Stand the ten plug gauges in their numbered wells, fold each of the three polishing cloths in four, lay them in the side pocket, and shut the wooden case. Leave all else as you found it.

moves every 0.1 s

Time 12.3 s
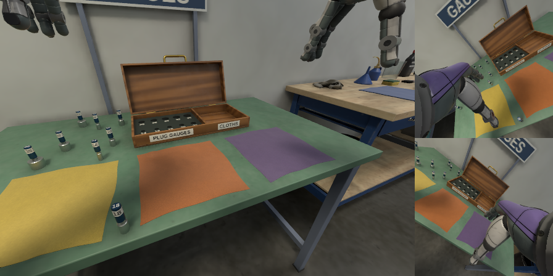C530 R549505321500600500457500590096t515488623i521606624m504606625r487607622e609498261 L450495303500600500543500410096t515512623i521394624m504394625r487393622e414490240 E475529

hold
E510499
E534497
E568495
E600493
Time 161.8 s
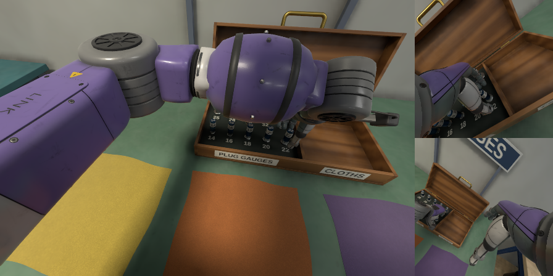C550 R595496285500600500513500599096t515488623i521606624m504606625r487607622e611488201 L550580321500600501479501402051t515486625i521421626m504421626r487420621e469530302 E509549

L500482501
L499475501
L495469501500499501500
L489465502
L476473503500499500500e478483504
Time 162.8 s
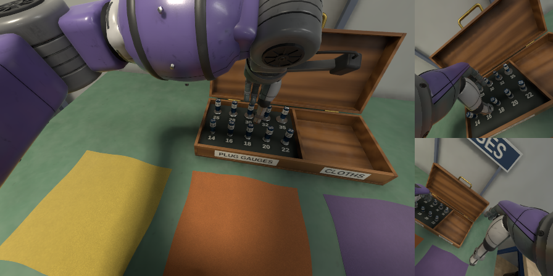C550 R595496285500600500513500599096t515488623i521606624m504606625r487607622e611488201 L523562324500600501482501402051t515486625i521420626m504421626r487420621e445522304 E509549

L455497506499498501500e457496495
L454497506
L455497505499499500500
L455498505
L454496506500499501500
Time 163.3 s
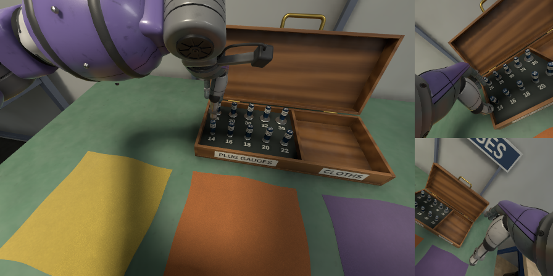C550 R595497286500600500513500599096t515488623i521606624m504606625r487607622e611489201 L499561327500600500484500401051t515486625i521420626m504421626r487420621e422523300 E509549

L456497506500498501500
L460497505e463499482
L466497504e470498483
L475498503e480499487
L482498502
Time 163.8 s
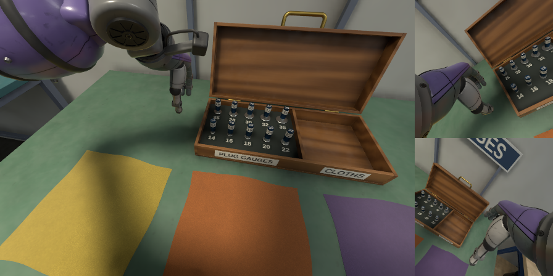C550 R595496285500600500513500599096t515488623i521606624m504606625r487607622e611488201 L481559329500600500486500401051t515486625i521420626m504421626r487420621e404522290 E509549

L490500501
L496500501500499500500
hold
hold
hold
B499499500
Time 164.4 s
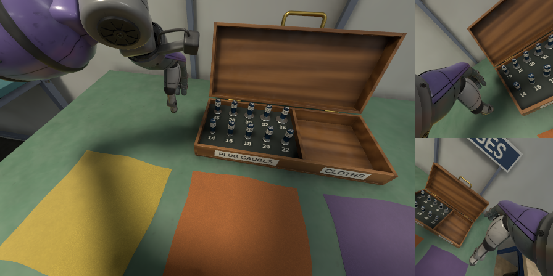C550 R595496285500600500513500599096t515488623i521606624m504606625r487607622e611488201 L479559329500600500486500401051t515486625i521420626m504421626r487420621e402523289 E509549

B498497500
B495493500
B493489499
B490486499
B488483499
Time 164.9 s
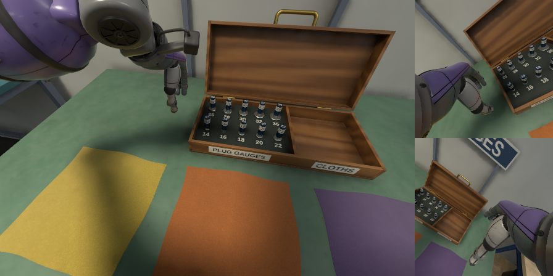C550 R595496285500600500514500599096t515488623i521606624m504606625r487607622e611488201 L479559329500600500486500401051t515486625i521420626m504421626r487420621e402523289 E509549

B485480500
B483476499
B481473499
B479470499
B478469499
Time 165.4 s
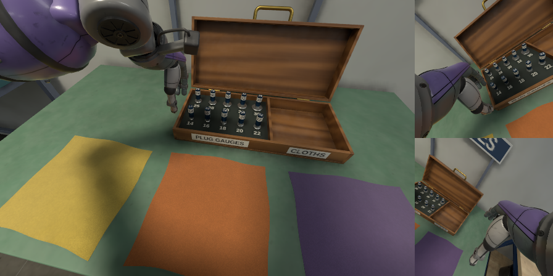C550 R595496285500600500514500599096t515488623i521606624m504606625r487607622e609488203 L479559329500600500486500401051t515486625i521420626m504421626r487420621e401523290 E509549

B476467498
B475465498
B474464498
B474462499
B473461499
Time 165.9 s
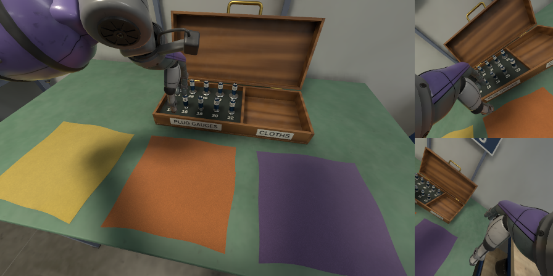C550 R595496285500600500514500599096t515488623i521606624m504606625r487607622e609488203 L479559329500600500486500401051t515486625i521420626m504421626r487420621e400523290 E509549

B473461498
B472462498
B472462498
B472461499
B473461499
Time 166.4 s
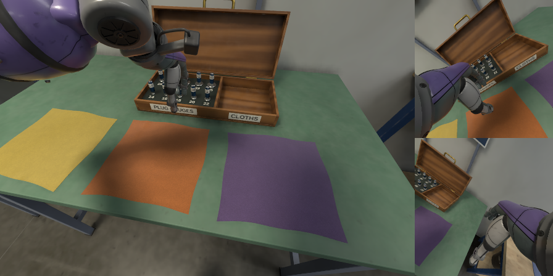C550 R595496285500600500514500599096t515488623i521606624m504606625r487607622e609488203 L479559329500600500486500401051t515486625i521420626m504421626r487420621e401523291 E509549

B474463498
B475464498
B476467499
B478468499
B479471499
